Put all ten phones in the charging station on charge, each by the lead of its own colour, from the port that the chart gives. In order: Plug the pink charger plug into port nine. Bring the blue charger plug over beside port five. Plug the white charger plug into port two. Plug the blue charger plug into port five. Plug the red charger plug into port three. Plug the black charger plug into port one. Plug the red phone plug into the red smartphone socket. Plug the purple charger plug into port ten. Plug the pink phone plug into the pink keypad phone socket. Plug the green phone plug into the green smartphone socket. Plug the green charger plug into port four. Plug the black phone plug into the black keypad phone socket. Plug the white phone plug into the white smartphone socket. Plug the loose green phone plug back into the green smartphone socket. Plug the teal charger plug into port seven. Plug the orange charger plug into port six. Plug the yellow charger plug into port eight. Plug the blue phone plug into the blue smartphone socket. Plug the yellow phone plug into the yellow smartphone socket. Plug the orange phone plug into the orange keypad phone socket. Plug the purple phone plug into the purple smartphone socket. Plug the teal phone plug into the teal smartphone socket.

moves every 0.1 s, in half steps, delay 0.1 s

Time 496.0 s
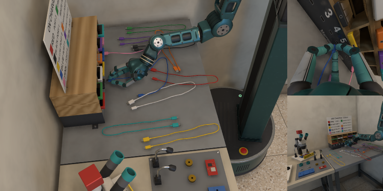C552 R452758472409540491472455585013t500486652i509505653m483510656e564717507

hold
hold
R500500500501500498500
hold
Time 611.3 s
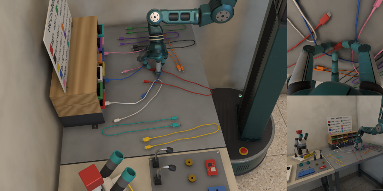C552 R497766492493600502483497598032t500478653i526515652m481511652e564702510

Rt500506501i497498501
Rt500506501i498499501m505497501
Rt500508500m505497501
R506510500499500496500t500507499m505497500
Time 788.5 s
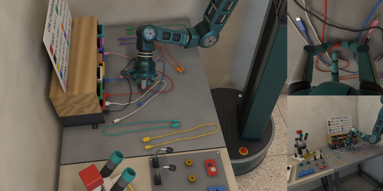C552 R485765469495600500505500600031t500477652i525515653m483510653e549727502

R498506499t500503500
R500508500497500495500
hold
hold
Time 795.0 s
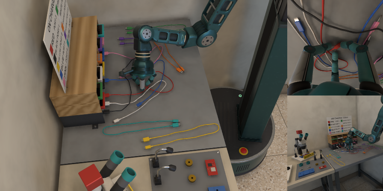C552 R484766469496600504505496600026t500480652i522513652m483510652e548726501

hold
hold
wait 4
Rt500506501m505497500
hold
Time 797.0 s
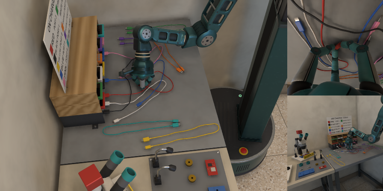C552 R484766469496600504505496600014t500491653i523513652m492505653e548726501

R502494501503500503500
R504482499507500510500t500501499
R505472497510500517500t500501499
R502478499509500513500t500502498
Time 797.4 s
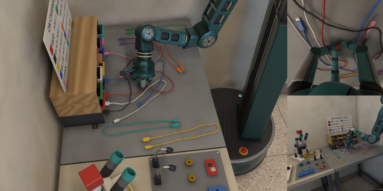C552 R485762469488599510506491599014t500489653i522513653m492505653e551727501

Rt500505497m507496496
Rt500508497
Rt500510496m505497497
hold
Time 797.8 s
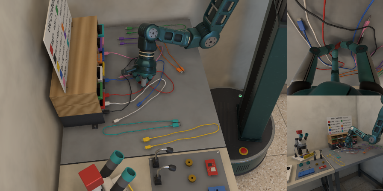C552 R484761469487599511506490599013t500490653i522513653m491505653e551727500

hold
hold
hold
hold
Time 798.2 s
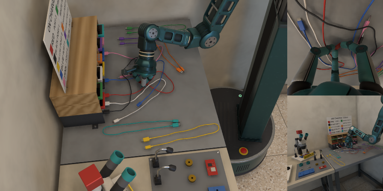C552 R484761469487599511506490599013t500491653i522513653m491505653e551727500

Rt500501500i494497500
Rt500502499i495497501m505497497
hold
Rt500505498i495497501m504498498
Rt500506497
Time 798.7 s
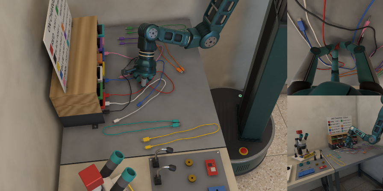C552 R484761469487599511506490599012t500490653i520511655m491505653e551727500

Rt500507496i495497500
Rt500508495i493496498
hold
hold
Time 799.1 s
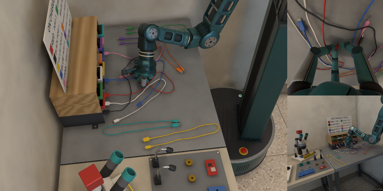C552 R484761469487599511506490599011t500491652i518510656m490506653e551727500

Rt500501501
hold
R499484496498498506500t500503500m504498498
R493458488498494514500t500505498
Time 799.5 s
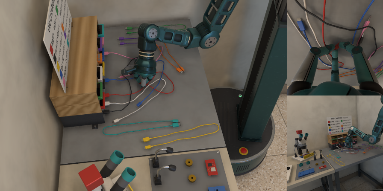C552 R484761469487599511506490599011t500490654i518510656m490506653e551727500

R484442475498486529500t500506497
R476438460498478545500t500507495
R470446450501472554500
R467450447507468558500
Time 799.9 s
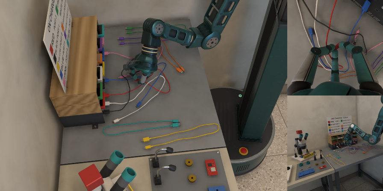C552 R480749462462592506496492600011t500491653i518510656m490506653e554728499

R465454447510468559500
R463456446513468558500
R462458444515468556500
R458456442520470555500
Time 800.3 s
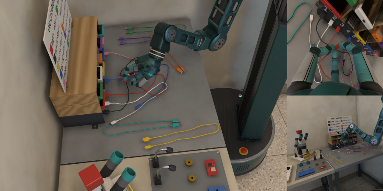C552 R471739451427568499479478595011t500491652i518510656m490506653e559729497

R452456441521474552500
R447458444519478545500
R448468456514484533500
R453480474507492519500
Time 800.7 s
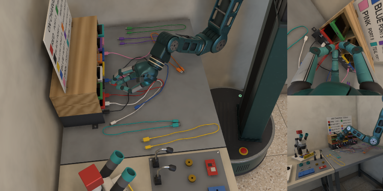C552 R460729438408539492474456586011t500491652i518510656m490506653e556727493

R468492489504496507500
R487498496
R498498499
hold
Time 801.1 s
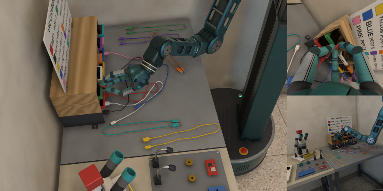C552 R454727436406534491474452584011t500491652i518510656m490506653e553726491

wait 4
R500500500
hold
R494498498
R486494498498502499500
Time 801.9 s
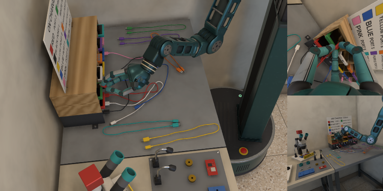C552 R454727436406534490474453584011t500491652i518510656m490506653e553726491

R484490500
R492486500
R502484501
R506484500
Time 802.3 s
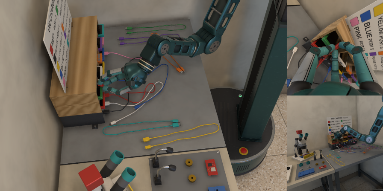C552 R452725436407535491475453585009t500491652i516509656m490506653e551725490

R506484500t500501501
R506486500
R504486501t500501501m504498498
R504486501t500503500
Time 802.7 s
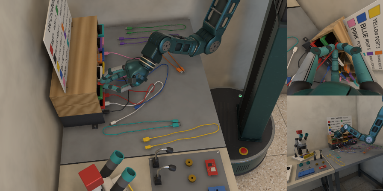C552 R454721436406534491475453585007t500490654i512507654m490506653e550725490

R502490501t500504498
R502494501t500505496m503498498
R500496500
hold
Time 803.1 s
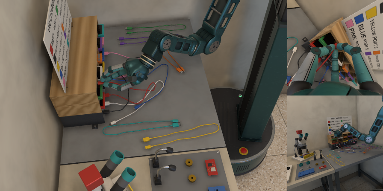C552 R454720436407534491475453585006t500491653i512507654m490506653e550725489

hold
hold
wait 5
Rt500501501i495497499
hold
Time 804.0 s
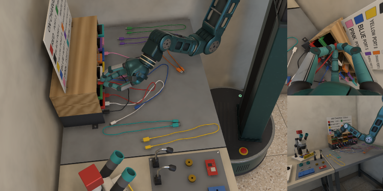C552 R454720436407534491475453585006t500491652i512507654m490506653e550725489

hold
Rt500503498
Rt500504497
Rt500504496
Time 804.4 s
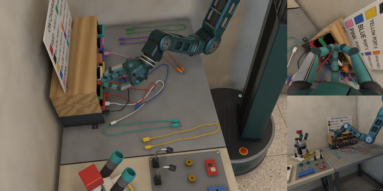C552 R454720436407534491475453585003t500491653i508504653m490506653e550725489

hold
hold
hold
R504502501
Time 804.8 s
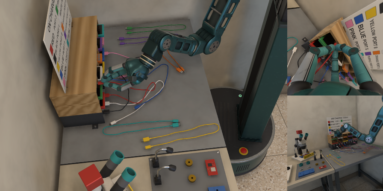C552 R454720436407534491475453585003t500491652i508504653m490506653e550725489

R508504500
R506504500
hold
hold
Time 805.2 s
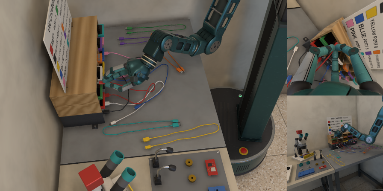C552 R455721436406534491475453585003t500491652i508504653m490506653e551725490

R520512504
R538526505499498502500
R536548504499498504500
R523566500498500506500
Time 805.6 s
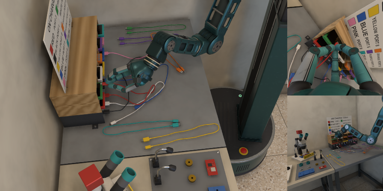C552 R460724436406533490474454585003t500491652i508504653m490506653e557728493

R511578497500500508500
R503578497500500506500
R495568496
R490554497
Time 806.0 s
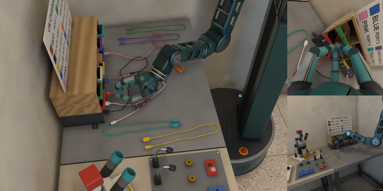C552 R462740436405529490477453585003t500491652i508504653m490506653e562730497

R492530498500500500500
R498510499
hold
hold
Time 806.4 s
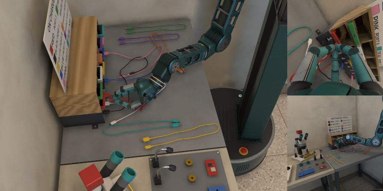C552 R460746436405529490477453585003t500491652i508504653m490506653e562730497

hold
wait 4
R498498501511500491500
R493496502520500481500
R491496502515500483500
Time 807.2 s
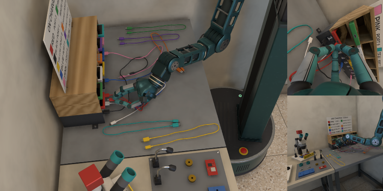C552 R460745436407536493473448581003t500491652i508504653m490506653e559729495

R492500500506500493500
R492500500
R494498500
R496500499
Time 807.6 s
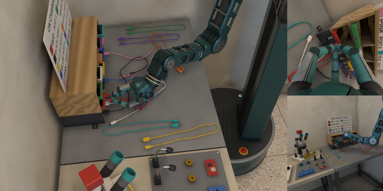C552 R458745436408539494472447580003t500491652i508504653m490506653e557728493

R496504499
hold
R498500501
R498496501
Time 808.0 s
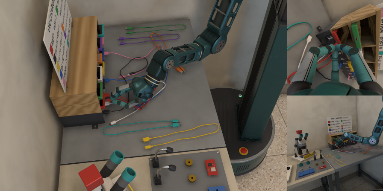C552 R458746436408539494472447580003t500491652i508504653m490506653e557728493

R498496501
R496496499
hold
R496500499
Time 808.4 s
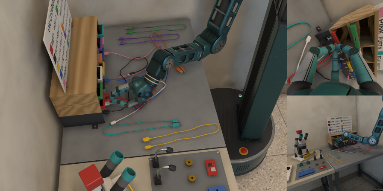C552 R457745436408539494472447580003t500491651i508504653m490506653e556727493

R496502499
hold
hold
hold
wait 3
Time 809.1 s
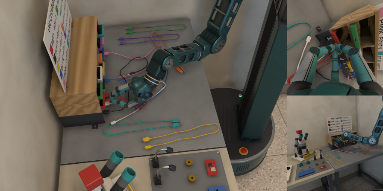C552 R457745436408539494472447580003t500491651i508504653m490506653e556727493

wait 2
R494500500
R492500500
R492500500t500500501
R490500499t500501502
R488500499t500503501
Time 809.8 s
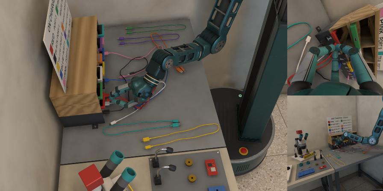C552 R457745436408539494472447580003t500491652i508504653m490506653e556727493

R488500499t500504501
hold
R489500501t500503499
Rt500503497
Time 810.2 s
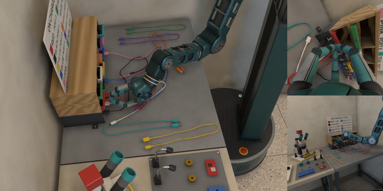C552 R457745435408539493471447580003t500492654i508505653m489506653e556727492

hold
hold
hold
hold
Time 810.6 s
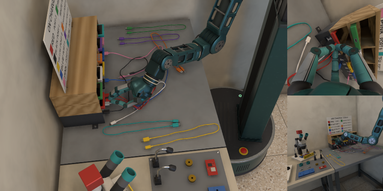C552 R457745436408539493472447580003t500492652i508505653m490506653e556727492

hold
hold
R490500499
R488500499
Rt500499500
